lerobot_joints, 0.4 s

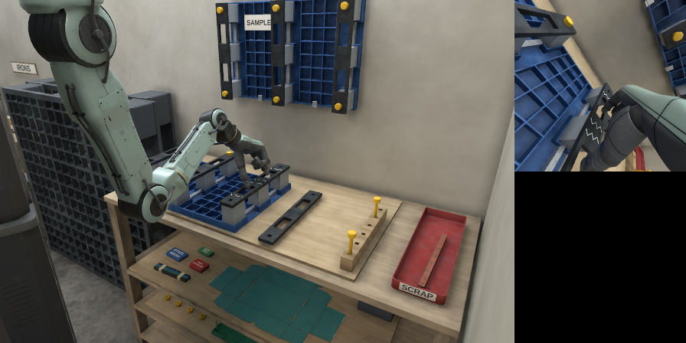R joints -27 8 109 -21 -81 -7, 590 169 928, 15 -36 -92, 93 38 0, 69, tips 20 -4 149, 20 116 150, 8 52 90, -13 48 80. Torso joints 705. Base. Camera -45 -790 1447, 51 76 -40, 83 -56 -3
{"j1.pos": -27.1, "j2.pos": 8.2, "j3.pos": 109.5, "j4.pos": -21.5, "j5.pos": -80.6, "j6.pos": -6.7, "grip.pos": 60, "thumb_x.pos": 19.6, "thumb_y.pos": -3.7, "thumb_z.pos": 148.6, "index_x.pos": 19.7, "index_y.pos": 116.0, "index_z.pos": 150.2, "middle_x.pos": 7.6, "middle_y.pos": 52.4, "middle_z.pos": 89.7, "ring_x.pos": -13.4, "ring_y.pos": 48.4, "ring_z.pos": 79.7, "t1.pos": 704.6, "forward.pos": 0.0, "left.pos": 0.0, "turn_left.pos": 0.0}

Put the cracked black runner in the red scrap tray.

{"j1.pos": -26.9, "j2.pos": 7.4, "j3.pos": 107.5, "j4.pos": -21.6, "j5.pos": -77.9, "j6.pos": -5.7, "grip.pos": 39, "thumb_x.pos": 19.6, "thumb_y.pos": 14.1, "thumb_z.pos": 148.6, "index_x.pos": 19.7, "index_y.pos": 99.2, "index_z.pos": 150.2, "middle_x.pos": 7.6, "middle_y.pos": 52.5, "middle_z.pos": 89.5, "ring_x.pos": -13.4, "ring_y.pos": 48.4, "ring_z.pos": 79.6, "t1.pos": 704.6, "forward.pos": 0.0, "left.pos": 0.0, "turn_left.pos": 0.0}
